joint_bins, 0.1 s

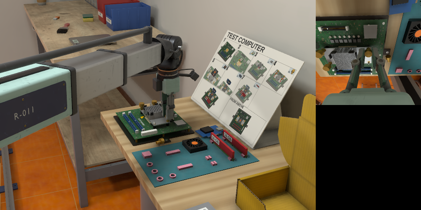R joints -40 85 178 178 0 -85 39, 673 521 64, 0 0 -100, 2 -100 0, 17. Torso joints 695. Base. Camera 205 -542 628, 34 84 -42, 93 -38 -1

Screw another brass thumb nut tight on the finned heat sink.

128 128 128 128 128 128 128 0 128 128 128 128
